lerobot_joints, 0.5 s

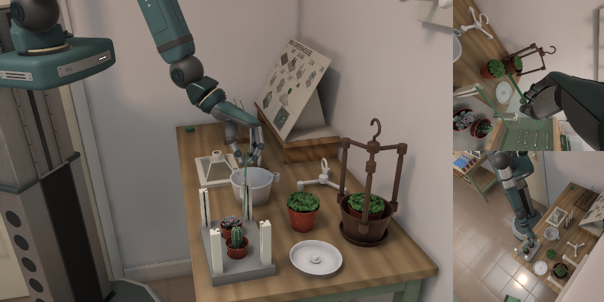R joints 4 50 109 -25 -34, 646 -52 240, 20 -35 -91, 92 38 5, 0, tips 15 40 124, 24 53 125, 6 53 125. Torso joints 916. Base. Camera 940 -798 652, -37 82 -43, 92 39 -5
{"j1.pos": 4.4, "j2.pos": 50.1, "j3.pos": 108.9, "j4.pos": -24.7, "j5.pos": -34.2, "grip.pos": 0, "thumb_x.pos": 15.0, "thumb_y.pos": 39.6, "thumb_z.pos": 123.7, "index_x.pos": 23.7, "index_y.pos": 53.2, "index_z.pos": 125.1, "middle_x.pos": 5.6, "middle_y.pos": 53.1, "middle_z.pos": 125.2, "t1.pos": 916.5, "forward.pos": 0.0, "left.pos": 0.0, "turn_left.pos": 0.0}

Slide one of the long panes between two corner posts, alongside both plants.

{"j1.pos": 4.0, "j2.pos": 53.0, "j3.pos": 108.0, "j4.pos": -31.1, "j5.pos": -45.8, "grip.pos": 0, "thumb_x.pos": 15.9, "thumb_y.pos": 49.2, "thumb_z.pos": 120.2, "index_x.pos": 22.6, "index_y.pos": 48.5, "index_z.pos": 122.9, "middle_x.pos": 5.4, "middle_y.pos": 47.7, "middle_z.pos": 122.1, "t1.pos": 916.5, "forward.pos": 0.1, "left.pos": 0.0, "turn_left.pos": 0.0}
